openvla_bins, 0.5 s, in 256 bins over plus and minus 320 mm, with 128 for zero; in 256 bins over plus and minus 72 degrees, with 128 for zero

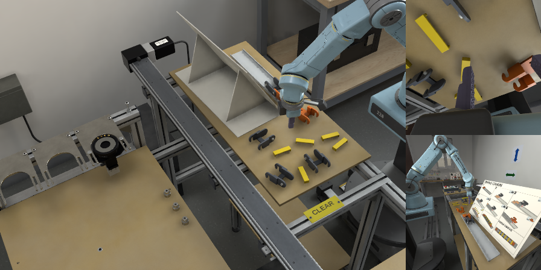R 283 -37 1654, 6 67 74, -13 -73 67, 70. Base. Camera 1272, -7 -68 -73

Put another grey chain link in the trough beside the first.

105 144 124 124 98 95 250 128 128 128
